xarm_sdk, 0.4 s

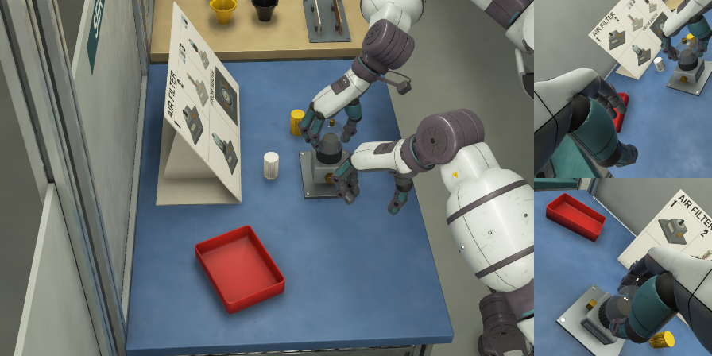R 631 36 970, 1 -2 -100, 92 39 0, 46, tips 21 25 153, 31 90 155, 6 91 155. L 546 318 1086, 0 0 -100, -93 37 0, 60, tips 21 -17 153, 30 -98 155, 6 -98 154. Camera 645 1312 2126, 7 -70 -71, -99 -11 1
right.set_servo_cartesian([630.7, 36.0, 970.0, -179.9, 1.3, 113.0])
right.set_gripper_position(326)
right.move_thumb(20.9, 24.5, 153.0)
right.move_index(30.8, 90.2, 154.5)
right.move_middle(5.6, 91.0, 154.6)
left.set_servo_cartesian([546.2, 318.1, 1085.8, 179.7, 0.1, -111.5])
left.set_gripper_position(431)
left.move_thumb(21.3, -17.5, 153.1)
left.move_index(29.7, -98.0, 154.9)
left.move_middle(6.0, -98.4, 154.2)

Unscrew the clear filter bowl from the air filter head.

right.set_servo_cartesian([629.0, 35.4, 969.5, -180.1, 0.1, 147.1])
right.set_gripper_position(222)
right.move_thumb(23.4, 43.9, 148.9)
right.move_index(29.8, 77.1, 152.0)
right.move_middle(6.2, 83.3, 152.5)
left.set_servo_cartesian([546.2, 318.8, 1085.5, 179.7, 0.1, -111.4])
left.set_gripper_position(433)
left.move_thumb(20.7, -17.3, 153.2)
left.move_index(29.7, -98.3, 154.9)
left.move_middle(6.0, -98.5, 154.0)
